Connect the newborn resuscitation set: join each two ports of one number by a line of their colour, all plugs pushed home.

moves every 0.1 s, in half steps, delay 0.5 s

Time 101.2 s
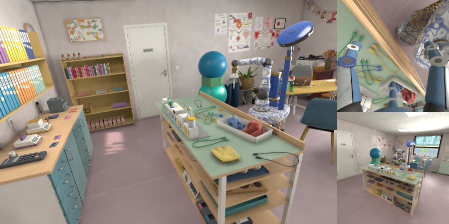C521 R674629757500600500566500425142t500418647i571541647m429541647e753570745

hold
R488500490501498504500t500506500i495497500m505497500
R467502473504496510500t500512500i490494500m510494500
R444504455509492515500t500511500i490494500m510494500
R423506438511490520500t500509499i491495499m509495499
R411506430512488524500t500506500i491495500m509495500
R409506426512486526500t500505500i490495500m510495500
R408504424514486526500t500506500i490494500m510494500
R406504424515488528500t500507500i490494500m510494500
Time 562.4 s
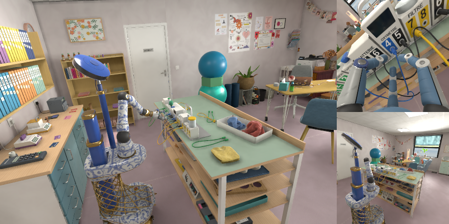C521 R477680684593536511473584452028t500478646i519511647m481511647e392600626

R500460500e500460500
R500460500e500460502
R500458500e500460502
R500458500e500460500
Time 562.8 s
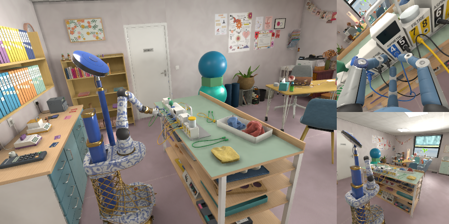C521 R477673684593536511473584452028t500478646i519511647m481511647e392593626

R500462500e500462502
R500460500e500460502
R500458500e500458502
R500456500e500456500
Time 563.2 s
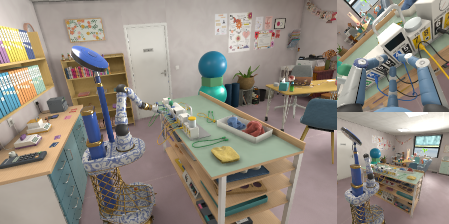C521 R477662684593536511473584452028t500478646i519511647m481511647e392583625

R500458500e500458500
R500458500e500458500
R500458500e500458500
R500458500e500458500
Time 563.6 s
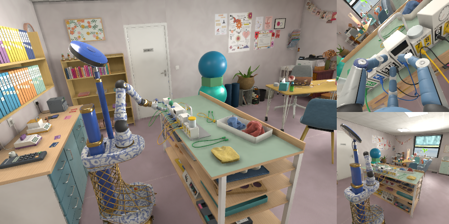C521 R477653684593536511473584452028t500478646i519511647m481511647e392574626

R500458498e500458500
R500462498e500460502
R500470500e499464508
R500480500e499474508
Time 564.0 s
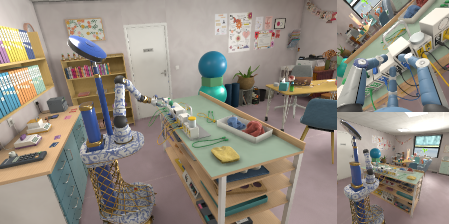C521 R477645684593536511473584452028t500478646i519511647m481511647e392565626

hold
hold
hold
hold
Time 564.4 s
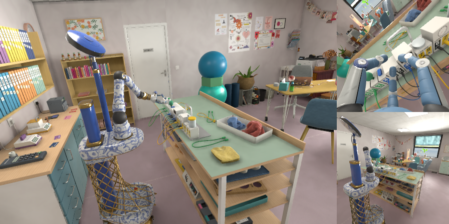C521 R477635684593536511473584452028t500478646i519511647m481511647e392556626

hold
R522502511501498506500t500498500i501501500m498501500
R547506525504496512500
R573512537507490515500
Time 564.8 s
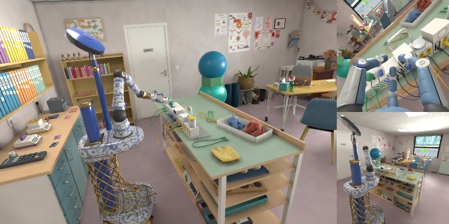C521 R477633684593536511473584452028t500478646i519511647m481511647e392553627

R590516544509486519500
R604514542511484520500
R611512536511480520500
R616506525511476518500
R618502513511476516500
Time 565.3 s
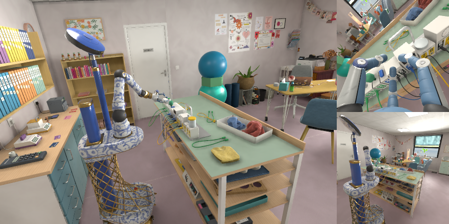C521 R480634685591539512471583453030t500477646i520511647m480512647e394553628

R619498499509474515500
R619494484509470515500
R614490465506470513500
R609488446506470511500e602530445
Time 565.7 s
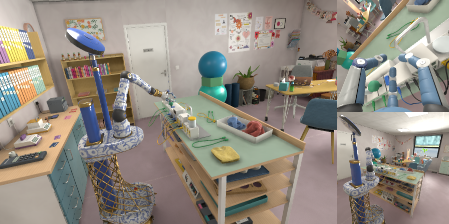C521 R503638696582551526463582456032t500476646i520512647m479512647e406558633

R596490429506468511500e597532437
R587490411506468509500
R569494399504470510500
R553496392502472510500
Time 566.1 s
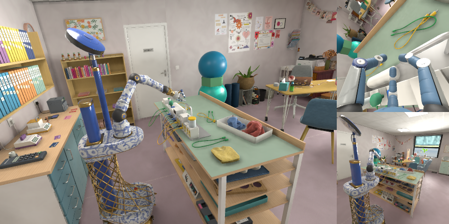C521 R528639697569558544461580455032t500476646i520512647m479512647e424565632

R538498388499474508500
R525500393499476508500
R515500418501482506500
R509500446501488504500
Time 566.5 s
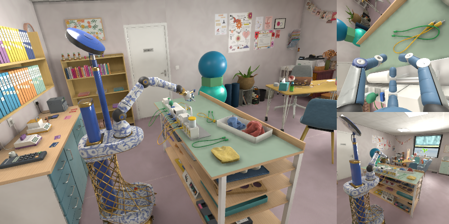C521 R547637686554561558465579450032t500476646i520512647m479512647e444572621

R504500473
hold
hold
hold
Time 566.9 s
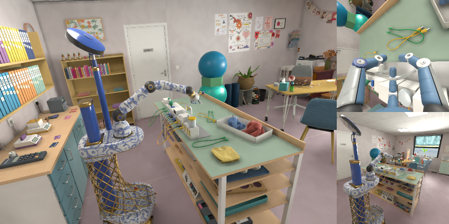C521 R557636662537563568470578444032t500476646i520512647m479512647e456580608

R500500500
B503502500
B508507500
B514512500
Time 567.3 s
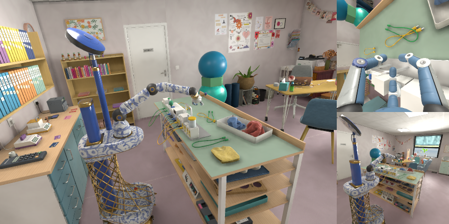C521 R559636652530563571473577443032t500476646i520512647m479512647e459583603

B519516500
B524520500
B528524500
B532527500
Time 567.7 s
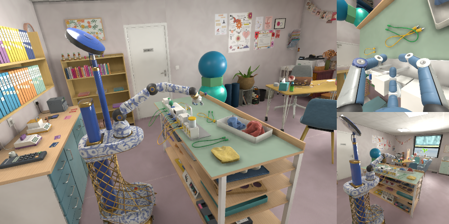C521 R559636652531563571473577443032t500476646i520512647m479512647e460583604

B535529500
B538531499
B540533499
B541534500
